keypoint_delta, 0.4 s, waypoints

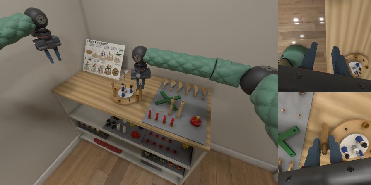R 9 476 611, 1 100 -1, -100 1 -10, 18. L -484 326 675, 0 100 0, 63 0 78, 31. Base. Head 11 40. Camera 646, 0 65 76, 100 0 0

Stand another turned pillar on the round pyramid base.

R432503529480501501514500504 L500500500 B500500500
